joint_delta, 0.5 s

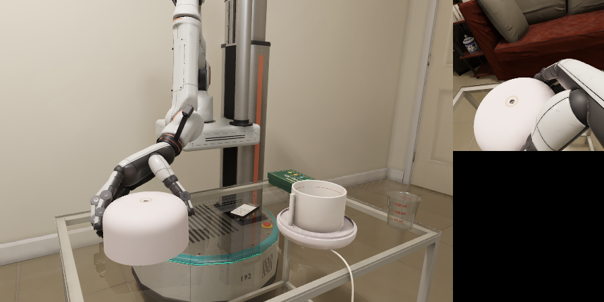R joints -61 39 123 48 -47 62, 426 540 47, 12 72 -68, 98 -20 -4, 136, tips 25 -24 171, 29 155 174, 6 152 176, -18 147 173, -40 146 147. Torso joints 286. Camera 599 1145 327, -51 -83 -22, -86 51 2

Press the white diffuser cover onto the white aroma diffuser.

R501453515508531463500t493529504i500470508m500477502r500495501l500496502
